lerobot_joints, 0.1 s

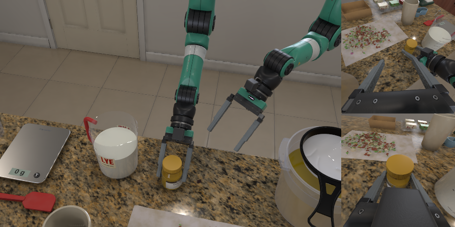R joints 1 3 53 0 3 0, 432 -206 950, 86 -1 -52, -1 -100 0, 63. L joints -37 1 98 0 -51 -169, 361 -75 1072, 58 -45 -68, -49 -86 15, 80. Torso joints 622. Base. Camera 994 -102 1765, -70 -14 -70, -20 98 1
{"right_j1.pos": 0.9, "right_j2.pos": 3.0, "right_j3.pos": 52.6, "right_j4.pos": -0.2, "right_j5.pos": 3.2, "right_j6.pos": 0.0, "right_grip.pos": 79, "left_j1.pos": -37.1, "left_j2.pos": 0.7, "left_j3.pos": 97.7, "left_j4.pos": 0.4, "left_j5.pos": -50.9, "left_j6.pos": -168.6, "left_grip.pos": 100, "t1.pos": 621.8, "forward.pos": 0.0, "left.pos": 0.0, "turn_left.pos": 0.0}

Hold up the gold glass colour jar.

{"right_j1.pos": 0.8, "right_j2.pos": 1.0, "right_j3.pos": 56.8, "right_j4.pos": 2.8, "right_j5.pos": 2.5, "right_j6.pos": -3.6, "right_grip.pos": 66, "left_j1.pos": -39.8, "left_j2.pos": 4.1, "left_j3.pos": 94.3, "left_j4.pos": -0.5, "left_j5.pos": -51.6, "left_j6.pos": -167.8, "left_grip.pos": 100, "t1.pos": 621.8, "forward.pos": -0.1, "left.pos": 0.0, "turn_left.pos": 0.0}
